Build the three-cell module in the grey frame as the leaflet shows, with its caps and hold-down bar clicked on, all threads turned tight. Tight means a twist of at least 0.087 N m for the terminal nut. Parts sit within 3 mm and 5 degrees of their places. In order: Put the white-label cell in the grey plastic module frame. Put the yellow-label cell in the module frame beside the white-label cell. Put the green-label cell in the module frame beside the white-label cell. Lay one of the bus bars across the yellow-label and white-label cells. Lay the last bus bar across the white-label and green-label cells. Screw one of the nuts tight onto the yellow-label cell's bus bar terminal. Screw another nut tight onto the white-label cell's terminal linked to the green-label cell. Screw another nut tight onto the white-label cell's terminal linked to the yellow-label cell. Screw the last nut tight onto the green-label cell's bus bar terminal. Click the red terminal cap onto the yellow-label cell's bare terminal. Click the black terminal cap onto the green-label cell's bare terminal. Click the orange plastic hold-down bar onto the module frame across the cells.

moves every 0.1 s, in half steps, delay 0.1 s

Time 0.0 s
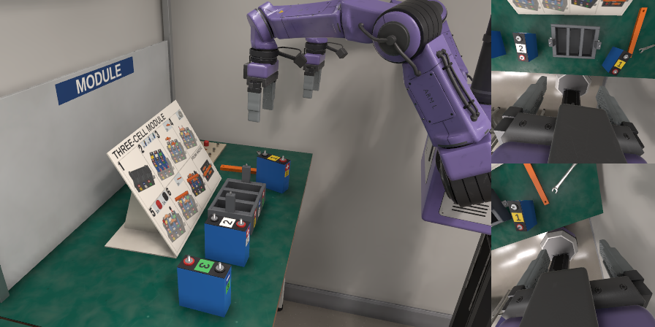C526 R557592571500600500538500593094e641530573 L512583490500600500538500593094e569523429

hold
R500496500 L500496500
R500486500e500486500 L500484500e500486500
R500468500e500468500 L500468500e500468500
R500450500e500452500 L500452500e500452500
R501436498e501442498 L501438498e500444500
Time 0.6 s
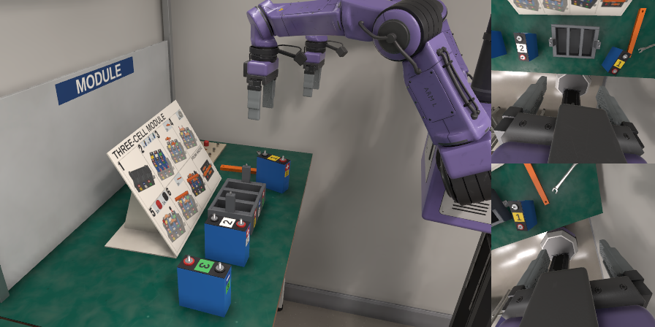C526 R557590571500600500538500593094e641529573 L512581490500600500538500593094e569521429

R501432498e500440496 L501432498e502442501
R501436498e499440497 L500434500e502444501
R500442500e501444498 L500440500e500444500
R500446500e500446500 L500446500e500444500
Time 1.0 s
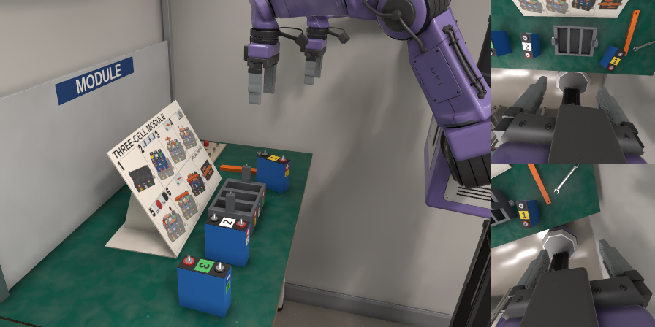C526 R557579571500600500538500593094e641519572 L512571490500600500538500593094e569512429

R500444500e500444500 L500446500e500444500
R500444500e500444500 L500446500e500444500
R500444500e500444500 L500444500e500444500
R500446500e500444500 L500446500e500444500
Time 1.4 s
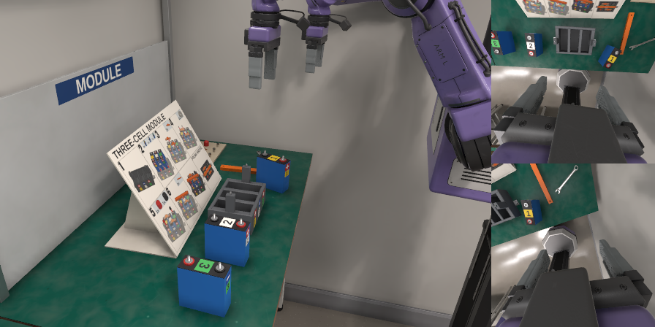C526 R557570571500600500538500593094e641510572 L512562490500600500538500593094e569503429

R500452500e499446502 L500450500e498444499
R500462500e500452504 L500462500e498448499
hold
hold
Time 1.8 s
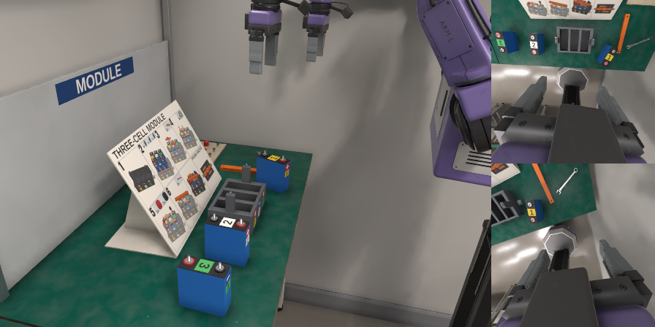C526 R557562571500600500538500593094e641501573 L512554490500600500538500593094e569494429

hold
R500498500
hold
hold
B501500501
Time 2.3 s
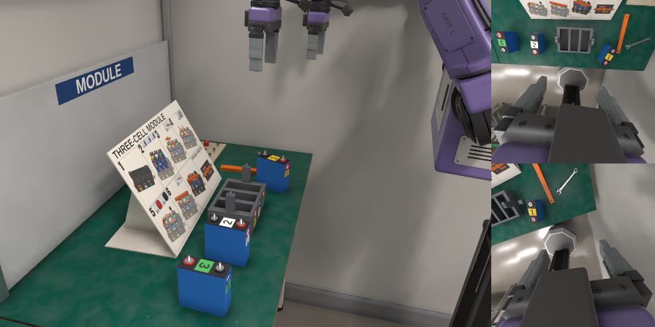C526 R557561571500600500538500593094e641500573 L511553490500600500538500593094e569492429

L501498498 B509500506
B523500515
B539501526
R483506502 B550502534
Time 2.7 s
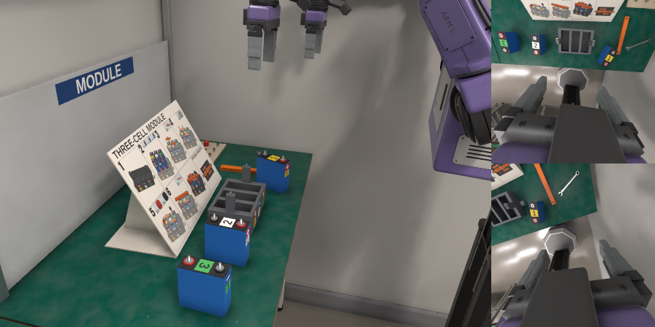C526 R553560570499600500536500593094e635500574 L509552489499600500536500593094e565492429

L481508501 B555502537
B555502534
B548501530
B536501523
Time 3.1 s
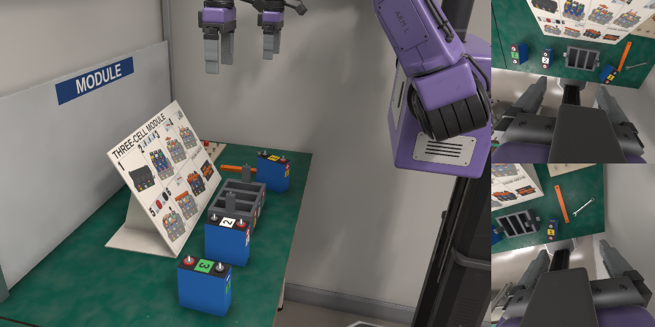C526 R518562568501600500526500596094e602500580 L483553482501600500526500596094e548492428

B520500514
R513494500 L513494500
hold
hold
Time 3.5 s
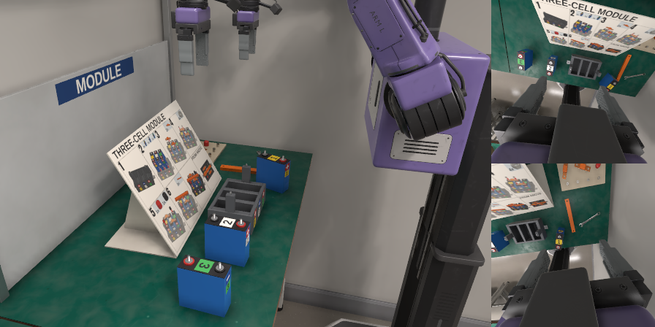C526 R504561565501600500522500598094e587500581 L472553478501600500522500598094e540492427

hold
hold
hold
hold
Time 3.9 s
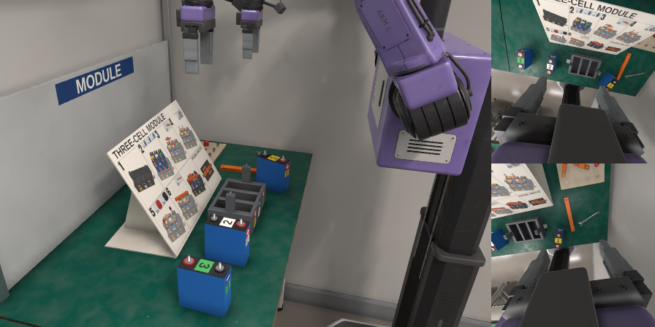C526 R506561566500600500522500598094e588500582 L474553479500600500522500598094e540492427

hold
hold
L501502498
L492518485498498499500
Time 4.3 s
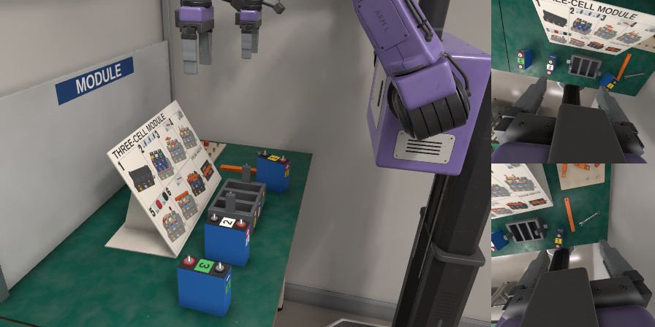C526 R505561565500600500522500598094e587500582 L474553478500600500522500598094e540492427

L485548465494494499500e483506480
L479584437491488500500e472514463
L478620412487486500500e461520446
L482654391486488502500e455528431
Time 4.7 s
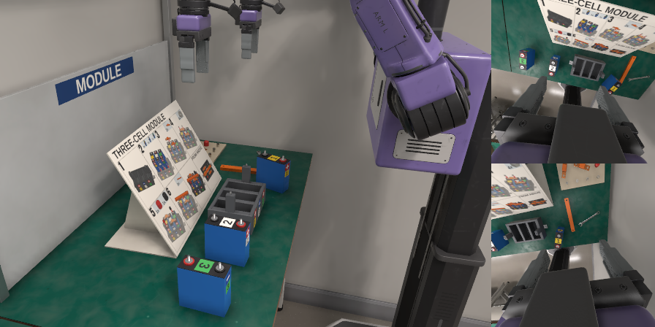C526 R505561566500600500522500598094e587500582 L472559474500600497519502598094e538493425

L496678383486494502500e450536419
L515694384487500502500e450546411
L540698397495508502500e452554407
L563688418502514501500e459558406
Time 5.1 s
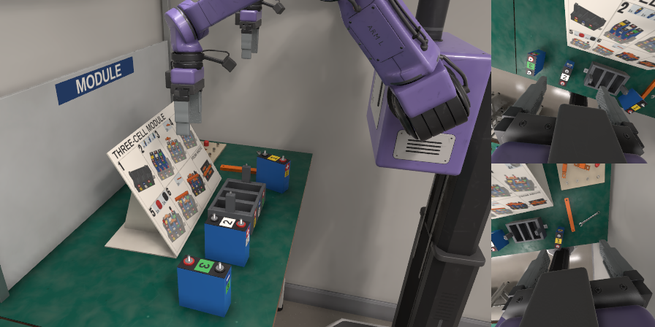C526 R505561565500600500522500598094e587500582 L471586456500599490514510598094e530498413

L582670442509520500500e465558412
L590642466513520500500e474556421
L589612485516520499500e481548433
L576580497517516498500e488538449
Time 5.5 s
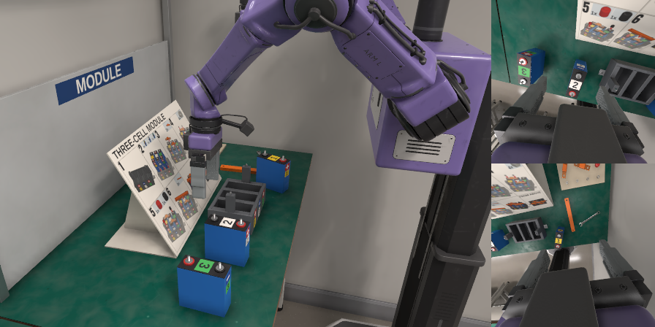C526 R505561565500600500522500598094e587500582 L482615445499600492523508597094e524508398

L553548503513512498500e493526465
L529524501
hold
hold
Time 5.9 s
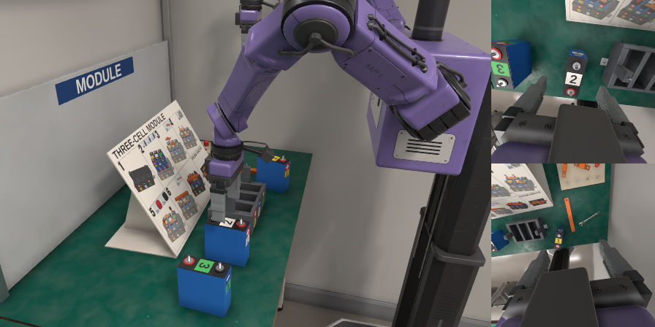C526 R505561565500600500522500598094e587500582 L492625444500600500530500595094e523513392

hold
hold
L500506500500500500470
L500516500
L502534501
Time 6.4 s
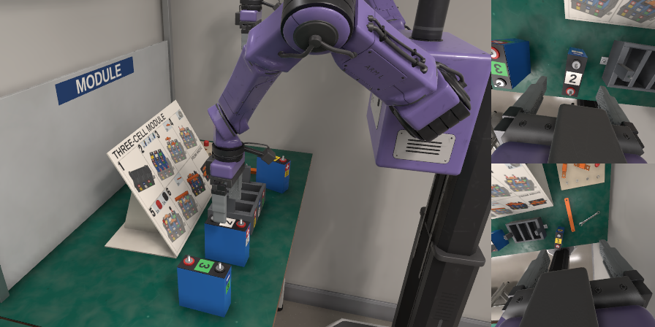C526 R505561565500600500522500598094e587500582 L492625444500600500530500595082e523513391

L500550500
L500558500
L500556500e477530517
L500546500
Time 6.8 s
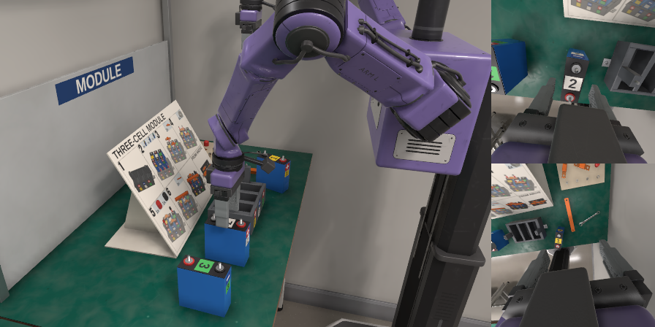C526 R505561565500600500522500598094e587499582 L492632445500600500530500595064e520516394

L500532500
L500518500
hold
hold
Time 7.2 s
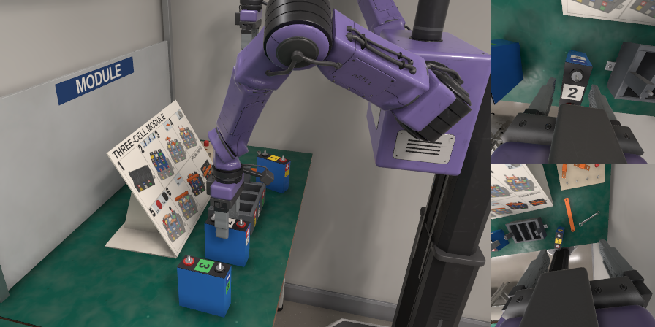C526 R505561565500600500522500598094e587500582 L492639445500600500530500595064e517519396

hold
L501500498500500500466
hold
hold
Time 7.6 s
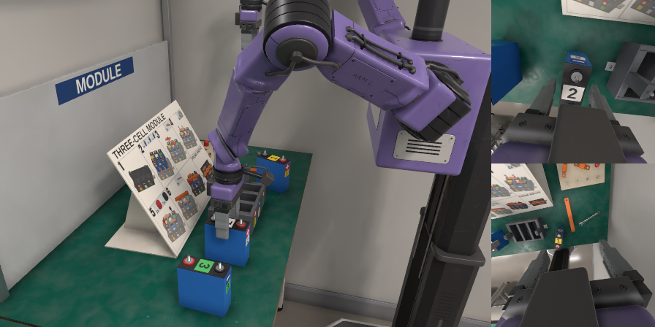C526 R505561565500600500522500598094e587500582 L492639445500600500530500595046e517520396

L500500500
hold
L500494500
L500488500500504500500
L500480500500516500500
L501474503500530500500
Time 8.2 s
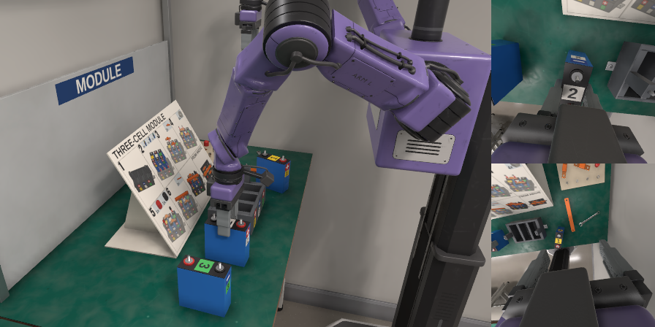C526 R505561565500600500522500598094e587500582 L492639444500600500531500595040e517520396

L501468503500546500500
L503460504500560500500e511502465
L501456503502572501500
L502452505502582501500
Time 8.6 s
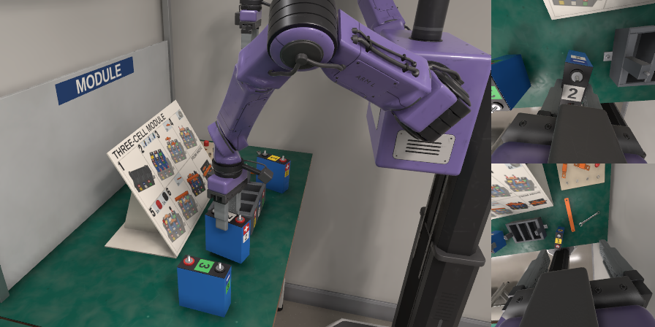C526 R505561565500600500522500598094e587500582 L492634445501600500555500584040e518519393

L502454505502588501500
L503454508500590500500e510508469
L501454512499590502500e509510471
L502454513499588502500
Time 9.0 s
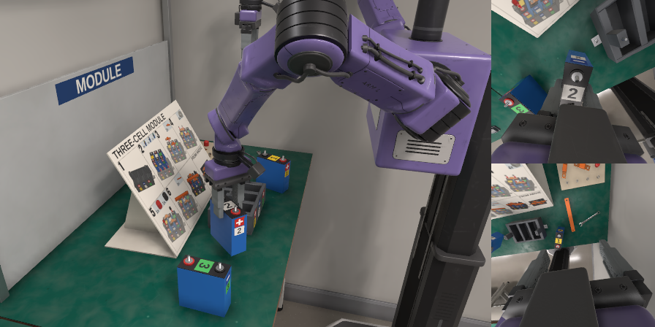C526 R505561565500600500522500598094e587500582 L492627446501600500588500548040e521520387

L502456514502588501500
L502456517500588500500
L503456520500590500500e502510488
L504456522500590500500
